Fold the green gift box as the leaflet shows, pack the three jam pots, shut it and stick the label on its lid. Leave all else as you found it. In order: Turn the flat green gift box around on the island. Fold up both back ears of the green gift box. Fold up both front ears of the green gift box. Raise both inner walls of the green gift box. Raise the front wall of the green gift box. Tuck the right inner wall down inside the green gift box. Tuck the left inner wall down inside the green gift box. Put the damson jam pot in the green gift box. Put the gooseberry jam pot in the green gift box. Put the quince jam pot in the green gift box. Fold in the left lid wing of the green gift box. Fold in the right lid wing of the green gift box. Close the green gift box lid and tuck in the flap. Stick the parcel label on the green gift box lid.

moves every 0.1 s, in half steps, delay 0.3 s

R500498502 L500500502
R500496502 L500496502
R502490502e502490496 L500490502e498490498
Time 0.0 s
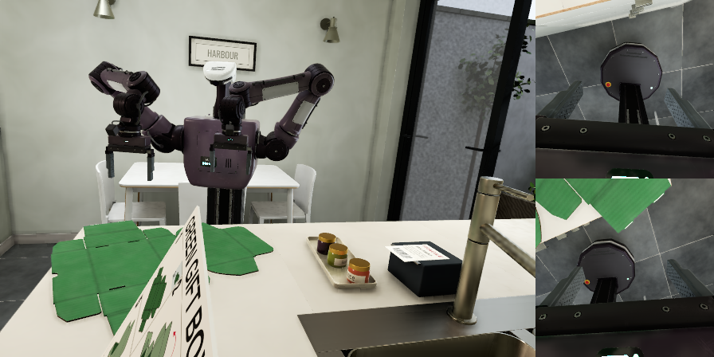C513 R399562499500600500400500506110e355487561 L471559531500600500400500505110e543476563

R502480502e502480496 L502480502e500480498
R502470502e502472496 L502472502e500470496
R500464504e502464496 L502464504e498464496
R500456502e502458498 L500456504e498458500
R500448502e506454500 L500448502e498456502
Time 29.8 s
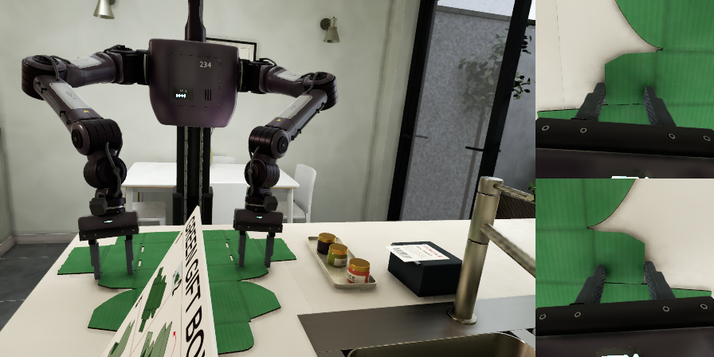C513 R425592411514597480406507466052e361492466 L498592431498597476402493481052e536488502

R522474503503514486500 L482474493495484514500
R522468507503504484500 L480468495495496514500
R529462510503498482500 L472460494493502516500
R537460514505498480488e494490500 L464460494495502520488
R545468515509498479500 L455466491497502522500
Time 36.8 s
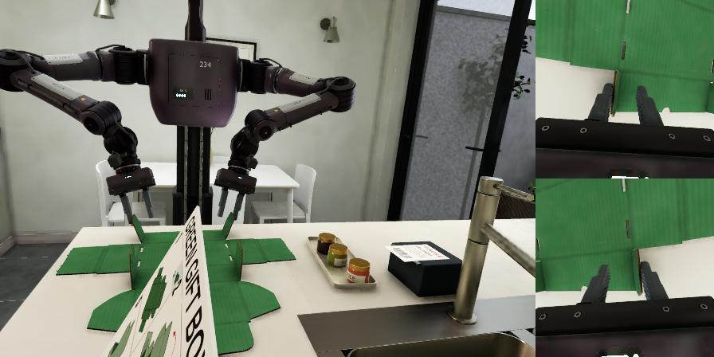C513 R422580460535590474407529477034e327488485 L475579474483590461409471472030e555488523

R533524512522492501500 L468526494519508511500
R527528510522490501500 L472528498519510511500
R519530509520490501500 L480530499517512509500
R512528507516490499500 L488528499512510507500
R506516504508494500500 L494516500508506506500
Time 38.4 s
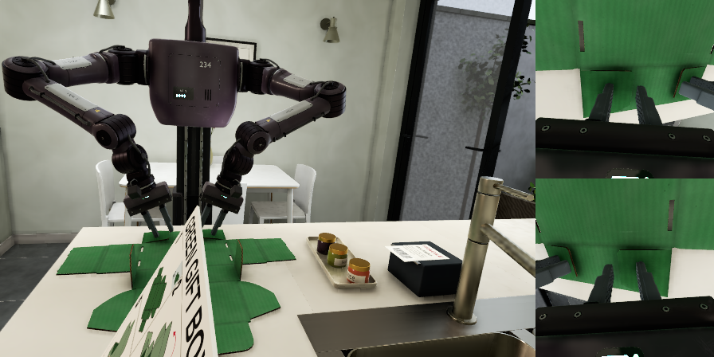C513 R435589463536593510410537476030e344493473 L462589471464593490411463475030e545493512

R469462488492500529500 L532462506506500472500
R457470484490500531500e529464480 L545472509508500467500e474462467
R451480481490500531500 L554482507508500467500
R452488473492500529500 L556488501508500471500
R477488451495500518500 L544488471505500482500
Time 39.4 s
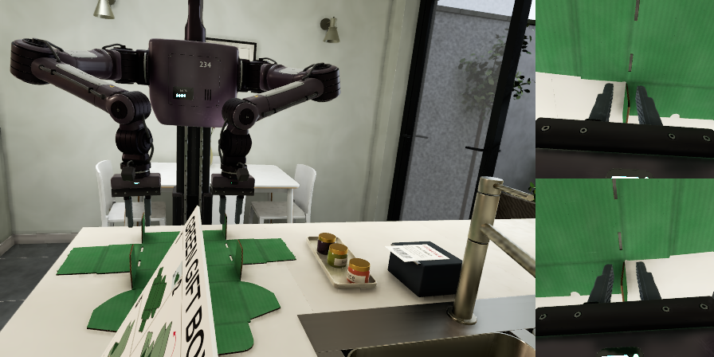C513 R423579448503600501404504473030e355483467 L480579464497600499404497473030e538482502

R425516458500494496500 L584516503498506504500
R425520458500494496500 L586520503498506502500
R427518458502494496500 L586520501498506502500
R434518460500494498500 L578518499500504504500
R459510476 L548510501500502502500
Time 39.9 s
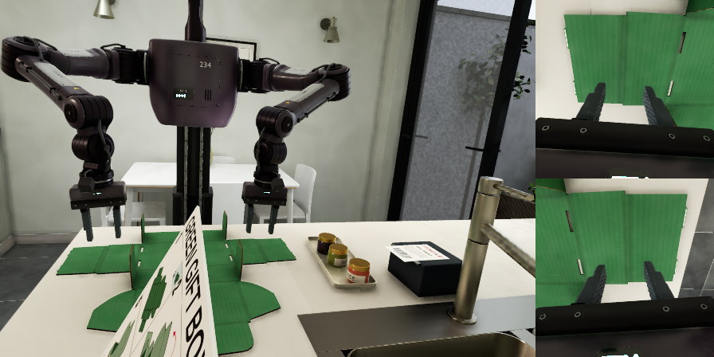C513 R406583434506600502405507468050e347482470 L502583460493600499403493479050e547480511

R486502495 L516502503
R498498502500500500500
hold
R500498504
hold
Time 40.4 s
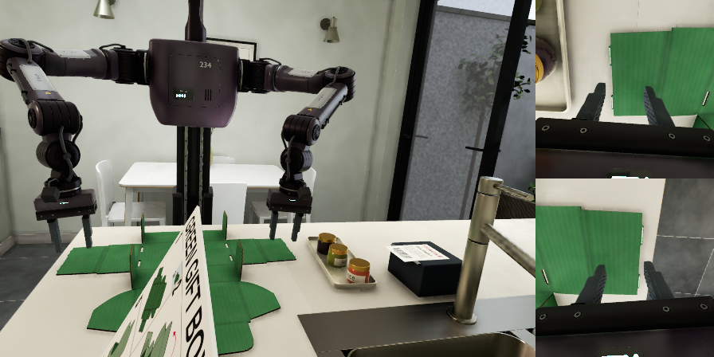C513 R395587427508600503407508465050e343483473 L515587460491600499402491481050e553481519

hold
R500516500 L500516500
R500534500 L500532498500502500500e487510485
R500534502 L500534500
R500524502 L498526500
R506514504 L494514500
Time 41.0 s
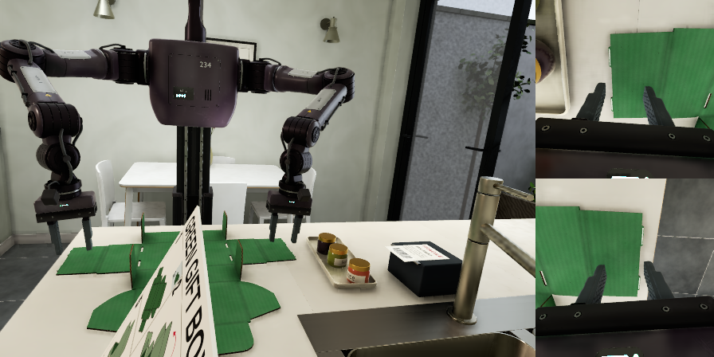C513 R395589427508600503407508465050e343483472 L515589460492600499402492481050e552482518

R510508507 L488510499
R514508507502500498500 L484510499
R516508507 L482508497
R516506507500500494500 L482506497496500506500
R514504507498500492500 L482506497494500506500
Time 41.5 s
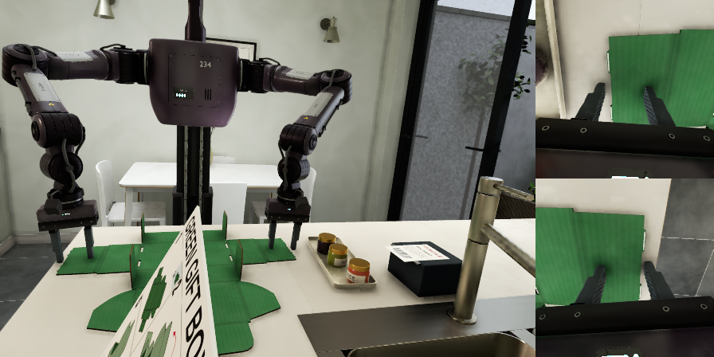C513 R395593427506600502406507465051e346486471 L515593460494600499402494482051e550484515

R512504507494500492500 L484504499490500505500
R508502506489500491500e479496511 L484502499486500505500
R508498506485500489500 L486498499480500505500
R506496506481502489500 L488496499476500503500
R506494506477502487500 L490496501474498500500
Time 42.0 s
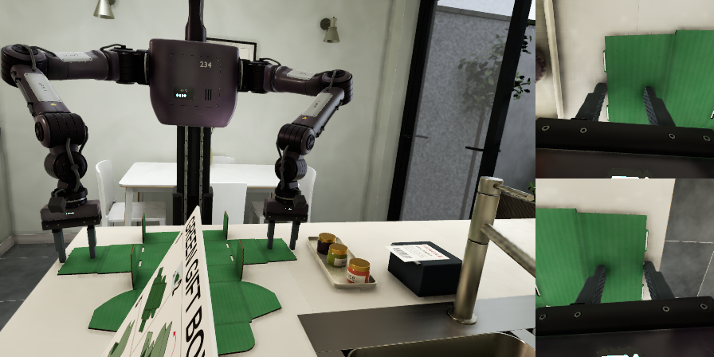C513 R396593427507600498406506466051e344486472 L514593459496600495402495481051e550484516

R506492506475500485500 L490494503472498500500e520500535
R508490506473500484500 L490492503468498502500e520498539
R508488504475504483500 L492488500468496502500e520502541
R510486501485514485500 L492484498478488505500
R510482499495522488500 L494482494490478509500
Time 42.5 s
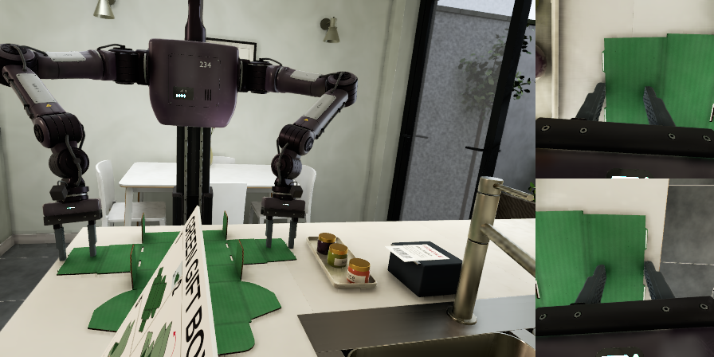C513 R396592427516596478406507465051e334485479 L513592459498596473402493481051e556484525

R508474498501516490500 L496474494496484508500
R506464500502506492500 L492466498498494508500
R508456506502502492500 L490458501499498510500
R513452509503500488500 L486450501497500512500
R521442511503500486500 L480442497495500512500
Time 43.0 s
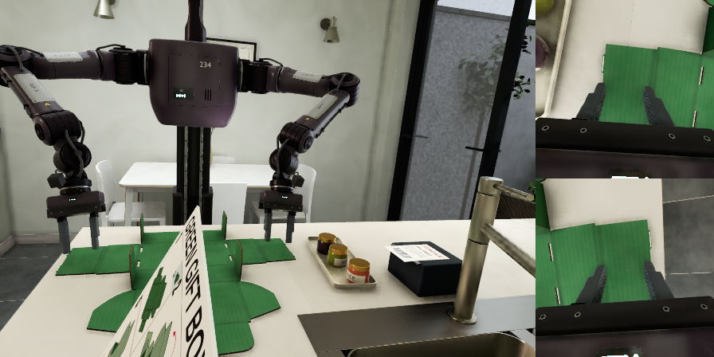C513 R399587427523592467404515476050e327486485 L512587458498592460405485471050e559484532

R527434508503500486500 L472436496495500512500
R537436510501500490500e502480496 L463436490497502510500e500478496
R543440512502500496480 L457440488500500504480
R547446515498498506500 L453446487504500494500
R549454515497500516500 L449454489505500484500
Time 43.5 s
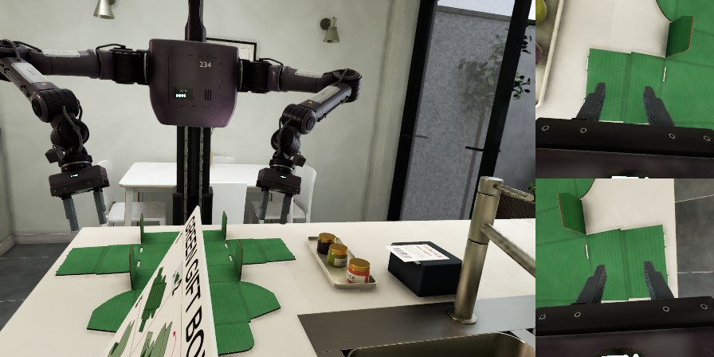C513 R404572429533589469406527477050e323482489 L506572457488589457408474472050e562481538

R555464517495500522500 L443462487505500478500
R559472519494500526500 L441472485507500476500
R557486521494496526500e596478434 L443488489508502473500e420476394
R547500519493494524500e591482447 L450500493507506476500e419480411
R527504512495496514500 L470502500503504486500
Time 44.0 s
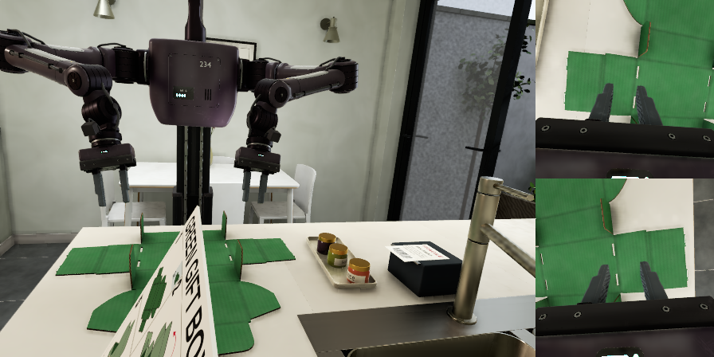C513 R418559433522592467404515476033e332477480 L492559453498592460405485471030e555474522

R508500508 L490498503
L498498504
R500498504500500500470 L498498504500500500470
L500500502
hold
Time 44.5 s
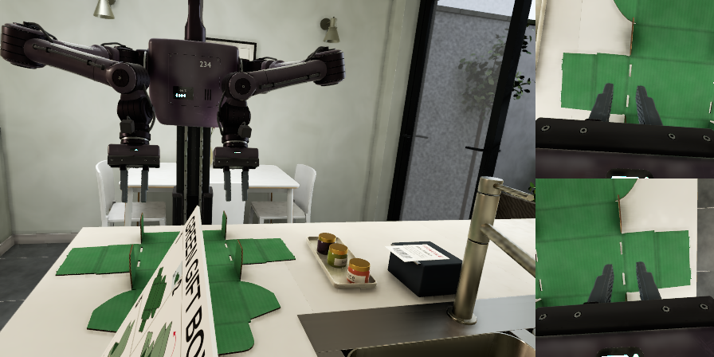C513 R426559435510593464404500473030e349474469 L484559451510593464404500473030e540470505

hold
hold
hold
hold
hold
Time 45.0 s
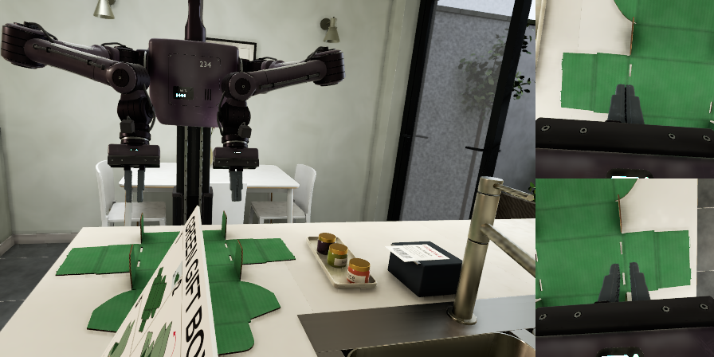C513 R426559435510593464404500473006e349474469 L484559451510593464404500473000e540471505

hold
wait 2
R461520492514496501540 L537520514512504505540
R423540480528492502540 L575540524525508511540
R406546475532492504540 L592548527531508514540
R408546475532492504540e477508513 L592548527531508514540e541514550
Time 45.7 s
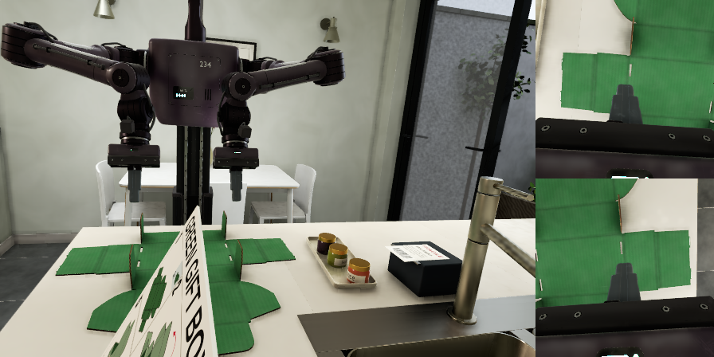C513 R426559435510593465404501473000e349474469 L484559451509593465404500474000e540471505

R411548477532492502540e492508502 L590548527529508514540e526514535
R417552479528492502535 L582554525527508514531e515518519
R439572485520494503500 L555574519519506509500
R468584494510496501500 L529582510508502504500
R488558501 L510556505
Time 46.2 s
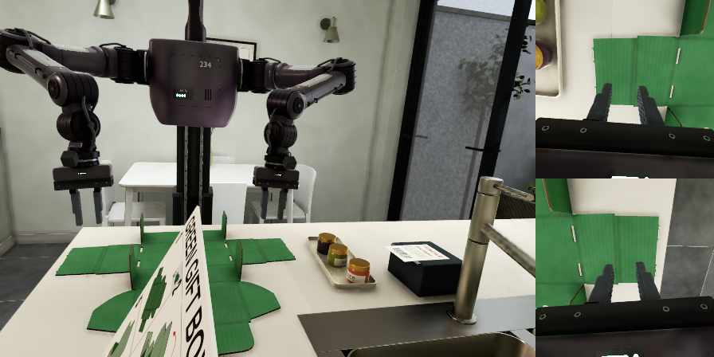C513 R401573428509599495406507467036e340477474 L509573458495600492402493480041e553475518

R496518502500500500500 L502518504500500500500
hold
hold
hold
hold
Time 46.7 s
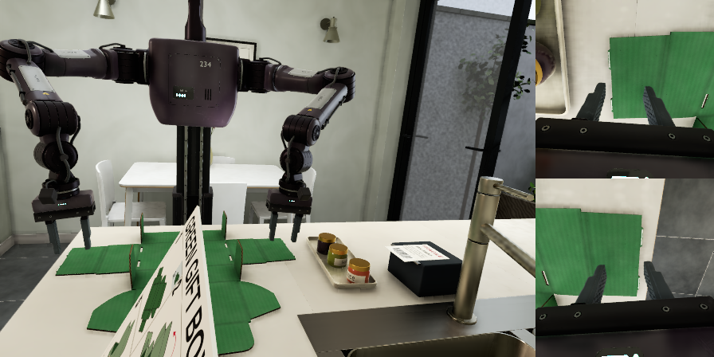C513 R394587426508600503407509465050e343483472 L515587459491600499402491481050e552482518

R502500498 L500498500
L500498500
R502498502
hold
hold
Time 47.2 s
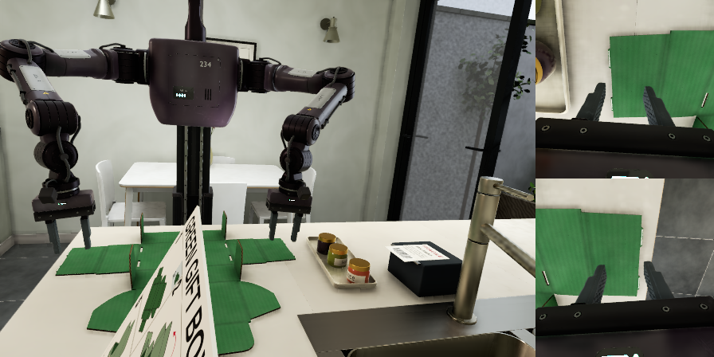C513 R395587426508600503407509465050e343483472 L515587459491600499402491481050e552482518

hold
R498516504 L500516504
R498532506 L498532508
R498534506 L498534508
R500524502 L498524502
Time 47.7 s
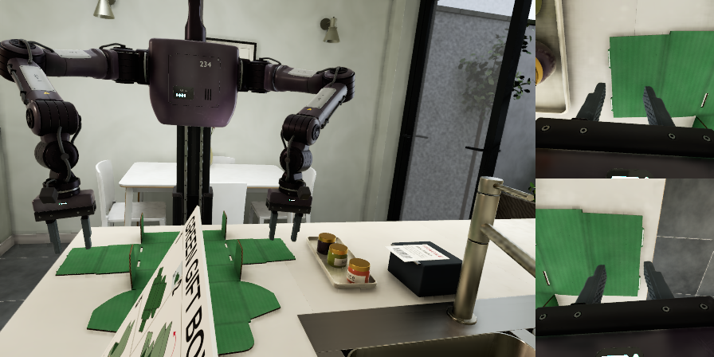C513 R395587426508600503407509465050e343483472 L515587459491600498402491481050e552482518

R506514506 L492514500
R512508507 L486508499
R517506509 L482508497e487500481
R521506509e512502493 L480506497e489500487
R514504507498500496500 L480504497494502504500
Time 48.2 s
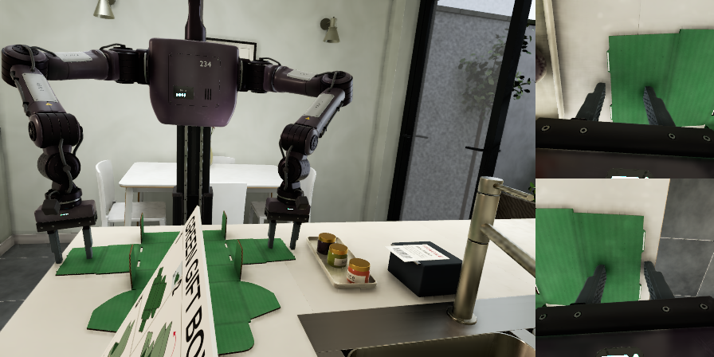C513 R395593426508600502407508465050e345486472 L515593460492600498402492481051e551485517

R512502505496500492500 L486502499492500504500
R510500505
R510500505500500494500
hold
R508502506
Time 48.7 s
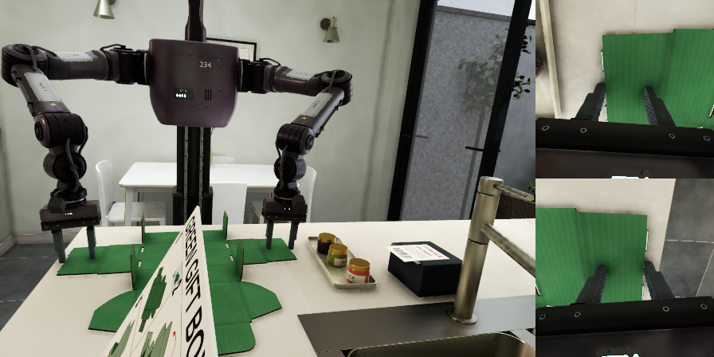C513 R396593427507600500406507465051e345486471 L513593460495600496402494481051e550484516

L488502499496502506500
R508500506498498494500 L488500499492502504500
R508498506491500490500 L488498499488500505500
R508496506487500489500 L488496499482500503500
R508496506483500489500 L488494499478500501500
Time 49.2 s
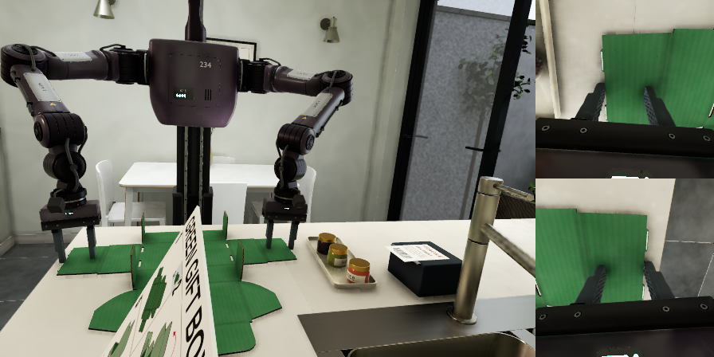C513 R396593427508600499406507465051e344486472 L513593460494600495402494481051e551484516

R508494506479500487500 L488494499474500501500
R510492505475500485500 L488492499472498500500
R510490505473502484500 L488490499470498500500
R510488503475504483500 L488488499470498502500
R514484501485512485500 L488484497478488505500
